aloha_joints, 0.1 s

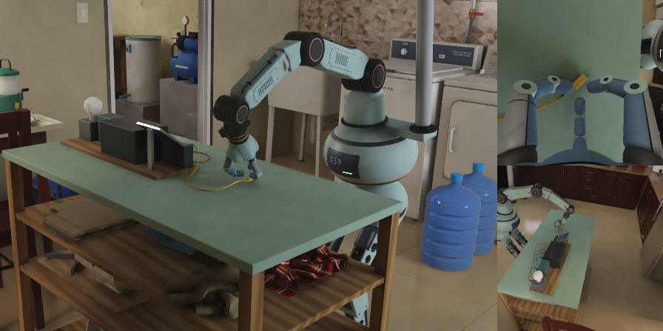R joints -9 59 54 -10 90 -134, 519 42 28, -47 -24 -85, -76 59 26, 24, tips 0 -20 133, 17 10 133, -17 10 133. Torso joints 255. Base. Camera 1652 1353 565, -63 -73 -28, -76 65 3
[-0.151, 1.023, 0.938, -0.183, 1.564, -2.341, 0.17, 0.000, -0.020, 0.133, 0.017, 0.010, 0.133, -0.017, 0.010, 0.133, 0.255, 0.000, 0.000, 0.000]

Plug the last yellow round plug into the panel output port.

[-0.152, 1.009, 1.014, -0.199, 1.499, -2.354, 0.17, 0.000, -0.019, 0.133, 0.018, 0.010, 0.133, -0.017, 0.010, 0.133, 0.255, 0.000, 0.000, 0.000]
